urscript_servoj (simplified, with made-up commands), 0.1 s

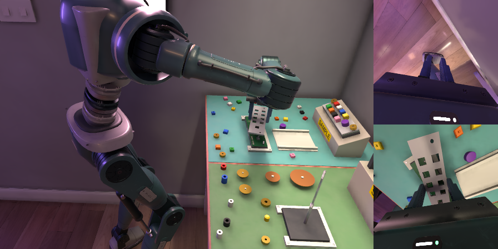R joints 71 45 -89 93 -104 78 10, 475 -222 857, 0 0 -100, 64 -77 -1, 53. L joints 7 2 147 28 164 23 138, -7 319 404, -2 -1 -100, 100 1 -3, 21. Torso joints 429. Base. Camera -250 -831 1454, 45 68 -57, 84 -54 1
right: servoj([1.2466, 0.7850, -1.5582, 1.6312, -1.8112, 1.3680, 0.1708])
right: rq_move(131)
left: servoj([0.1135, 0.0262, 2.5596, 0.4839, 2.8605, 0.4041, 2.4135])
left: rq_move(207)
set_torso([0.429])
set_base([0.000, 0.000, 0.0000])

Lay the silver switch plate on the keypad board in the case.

right: servoj([1.2512, 0.8381, -1.5912, 1.6941, -1.8150, 1.3426, 0.0411])
right: rq_move(158)
left: servoj([0.1059, 0.0313, 2.5602, 0.4651, 2.8536, 0.3944, 2.4206])
set_torso([0.430])
set_base([0.000, 0.000, 0.0002])
